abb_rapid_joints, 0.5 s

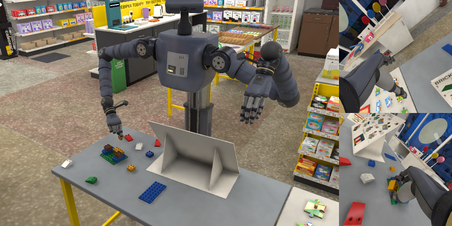R joints 0 78 -55 112 -1 16 45, 323 -247 75, 16 34 -93, 52 77 37, 15, tips 15 26 124, 16 67 125, 7 45 63, -10 43 56, -22 42 51. L joints -3 67 48 119 78 -103 12, 381 476 443, 0 0 -100, -100 0 0, 96, tips 15 12 123, 21 -106 124, 4 -106 125, -13 -107 122, -28 -104 102. Torso joints 777. Base. Camera 1286 760 907, -73 -51 -45, -56 83 -2
T_ROB_R: MoveAbsJ [-0.3,78.2,-55.0,111.9,-1.3,15.6,44.9], vmax, fine, tool0;
T_ROB_R: g_MoveTo 14.5;
T_ROB_R: Set_thumb [15.3,26.4,124.1];
T_ROB_R: Set_index [15.9,67.3,125.1];
T_ROB_R: Set_middle [6.5,44.6,63.0];
T_ROB_R: Set_ring [-10.4,43.3,55.6];
T_ROB_R: Set_little [-22.2,42.0,50.9];
T_ROB_L: MoveAbsJ [-2.8,67.3,48.1,119.4,77.6,-103.4,12.0], vmax, fine, tool0;
T_ROB_L: g_MoveTo 96.0;
T_ROB_L: Set_thumb [15.0,12.0,123.1];
T_ROB_L: Set_index [21.1,-105.7,124.2];
T_ROB_L: Set_middle [4.0,-106.2,125.3];
T_ROB_L: Set_ring [-12.6,-106.9,121.5];
T_ROB_L: Set_little [-28.2,-104.4,102.2];
Set_torso [777.3];
Set_base [0.0,0.0,0.0];

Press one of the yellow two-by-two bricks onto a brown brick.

T_ROB_R: MoveAbsJ [2.4,79.0,-58.7,101.8,3.4,30.2,61.2], vmax, fine, tool0;
T_ROB_R: g_MoveTo 0.2;
T_ROB_R: Set_thumb [17.1,45.2,118.6];
T_ROB_R: Set_index [18.2,48.4,119.4];
T_ROB_R: Set_middle [6.5,44.7,63.0];
T_ROB_R: Set_ring [-10.6,43.5,55.4];
T_ROB_R: Set_little [-21.5,41.2,50.8];
